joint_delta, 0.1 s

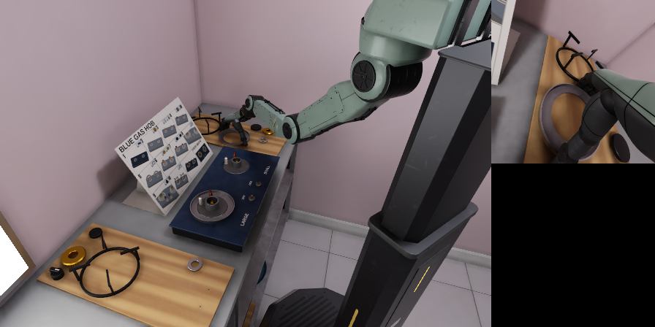R joints 8 38 48 14 -49 -22, 818 -47 18, 3 0 -100, 99 15 3, 115, tips 19 -35 135, 27 140 140, 5 140 141, -16 139 138. Torso joints 687. Base. Camera -322 630 865, 66 -44 -61, -54 -84 1

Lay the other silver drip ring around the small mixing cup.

R501501494501502505500t500505503i500497501m500499499r500498501 B500500500
